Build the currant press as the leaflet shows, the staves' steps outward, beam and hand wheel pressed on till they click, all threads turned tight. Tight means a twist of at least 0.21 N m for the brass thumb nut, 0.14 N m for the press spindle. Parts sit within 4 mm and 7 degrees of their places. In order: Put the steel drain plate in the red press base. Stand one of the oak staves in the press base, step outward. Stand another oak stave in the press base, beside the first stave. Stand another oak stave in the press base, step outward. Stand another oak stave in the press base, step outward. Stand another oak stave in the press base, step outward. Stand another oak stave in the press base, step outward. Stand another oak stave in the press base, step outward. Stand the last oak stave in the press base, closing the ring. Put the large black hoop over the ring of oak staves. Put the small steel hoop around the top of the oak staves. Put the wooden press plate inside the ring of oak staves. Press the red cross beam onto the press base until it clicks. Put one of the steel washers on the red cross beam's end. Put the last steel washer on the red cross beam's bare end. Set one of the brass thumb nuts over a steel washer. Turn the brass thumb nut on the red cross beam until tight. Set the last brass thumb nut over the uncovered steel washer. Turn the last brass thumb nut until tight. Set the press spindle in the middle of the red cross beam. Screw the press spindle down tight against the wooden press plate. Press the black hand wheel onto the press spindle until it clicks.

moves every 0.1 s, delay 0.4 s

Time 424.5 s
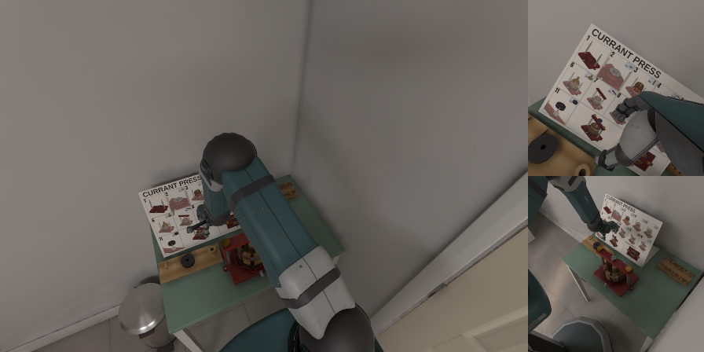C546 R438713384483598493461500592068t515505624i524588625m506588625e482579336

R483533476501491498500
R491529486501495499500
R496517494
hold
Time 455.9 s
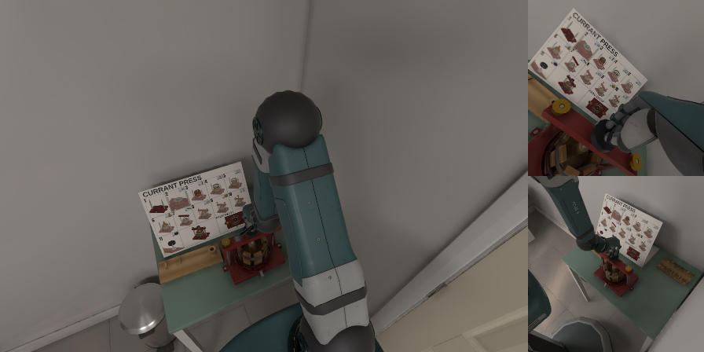C546 R487694372499600502466498594005t515537624i524557625m506557625e507555329

R500517501t499498501
hold
R500518502t500497502
Rt500496502
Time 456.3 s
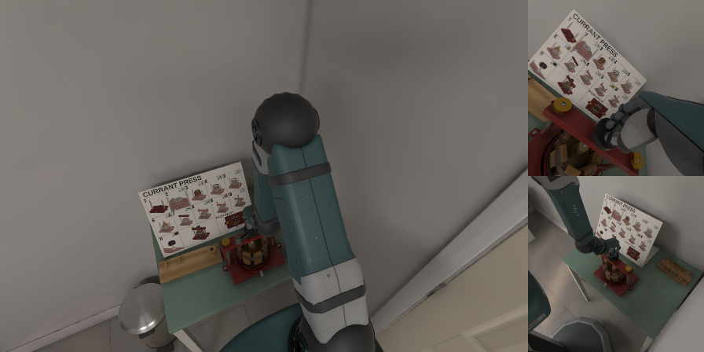C546 R487694372498600504467496594004t515538624i524556625m506556625e506556331

Ri499500500
Rt500495502
Rt500494502
Ri500500501m500501501
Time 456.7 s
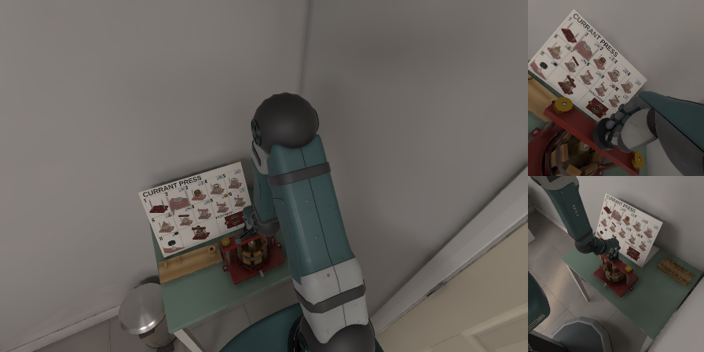C546 R487694373498600504467496594003t515539623i524557625m506557625e505556332

Rt501493503
R501517502
R501511502
R501505502t501487502i501507500m501507500
R500500504498500499500t502472501i500518500m501518500
R499496504497500499500t502457497i500527499m500528499
R500496501498500499500t502455495i500525500m500524500
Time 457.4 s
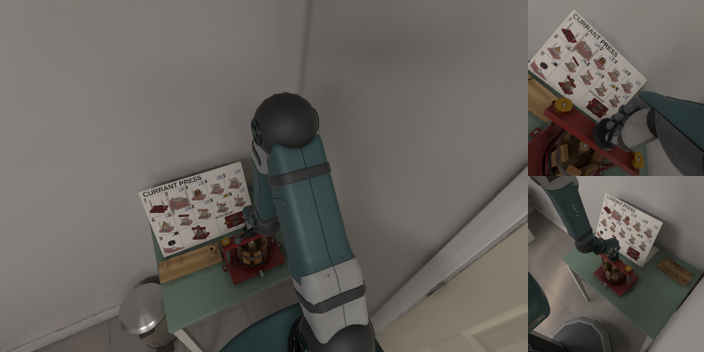C546 R487694373498600504467496594002t515539624i523556626m506557626e506556331

R500497500t499483497i500515499
Rt499503500
R500500501t499512502
hold
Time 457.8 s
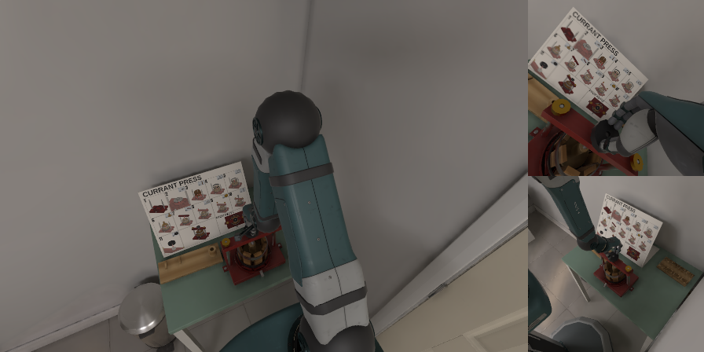C546 R487693372500600500467499594042t516516626i524572626m507573626e507555328

Rt499504500
hold
hold
hold
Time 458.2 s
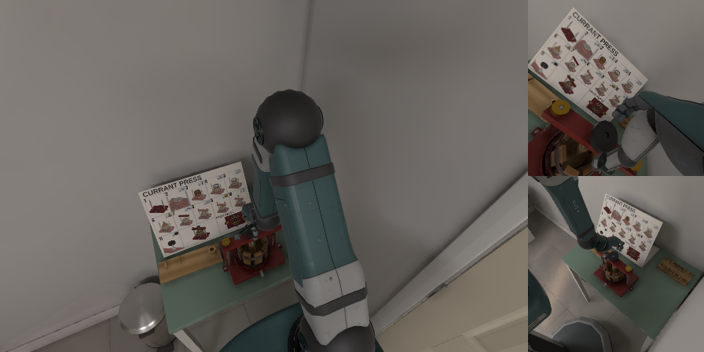C546 R487693372500600500466500594070t516502624i524587625m507587626e507554328

R500506500
R500511500
R500513500
R500512500
R500507499
